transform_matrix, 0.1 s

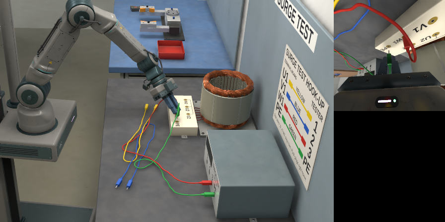R 620 58 98, 58 -35 -74, 52 85 1, 12. Base. Camera 676 -1637 1115, -5 85 -52, 100 8 5
matrix: -0.627 0.522 0.577 0.620 0.388 0.853 -0.349 0.058 -0.675 0.005 -0.738 0.098; gripper: 0.012
base: 0.000 0.000 0.000

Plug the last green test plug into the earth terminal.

matrix: -0.628 0.523 0.577 0.620 0.389 0.852 -0.350 0.058 -0.674 0.004 -0.738 0.097; gripper: 0.000
